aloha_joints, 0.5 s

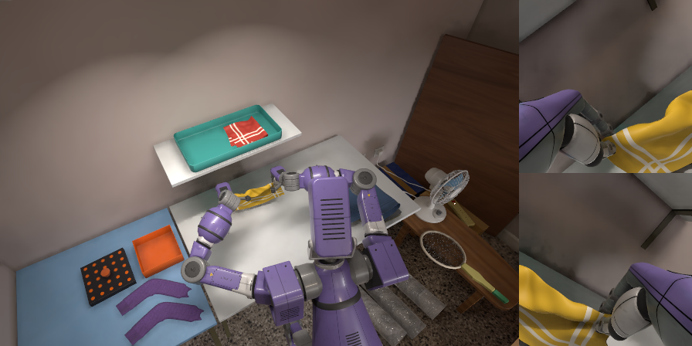R joints 145 18 -96 96 55 -75 80, 636 37 154, 26 2 -96, 96 8 26, 0, tips 15 39 125, 20 52 126, 4 52 126, -13 47 121. L joints 120 64 -64 112 54 -75 50, 616 280 154, 26 2 -97, -96 -7 -26, 0, tips 18 -43 123, 24 -56 126, 4 -52 125, -12 -48 122. Torso joints 240. Base. Camera -324 347 1329, 65 -16 -74, -28 -96 -3
[2.088, 1.124, -1.114, 1.951, 0.944, -1.306, 0.874, 0.00, 0.018, -0.043, 0.123, 0.024, -0.056, 0.126, 0.004, -0.052, 0.125, -0.012, -0.048, 0.122, 2.531, 0.321, -1.677, 1.678, 0.963, -1.302, 1.405, 0.00, 0.015, 0.039, 0.125, 0.020, 0.052, 0.126, 0.004, 0.052, 0.126, -0.013, 0.047, 0.121, 0.240, 0.000, 0.000, 0.000]

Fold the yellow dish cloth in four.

[2.007, 1.268, -1.121, 2.188, 0.903, -1.292, 1.009, 0.00, 0.019, -0.068, 0.110, 0.019, -0.036, 0.117, 0.004, -0.045, 0.121, -0.012, -0.048, 0.122, 2.524, 0.370, -1.716, 1.922, 0.903, -1.389, 1.589, 0.01, 0.019, 0.071, 0.109, 0.019, 0.031, 0.117, 0.005, 0.042, 0.121, -0.013, 0.047, 0.121, 0.240, 0.000, 0.000, 0.000]
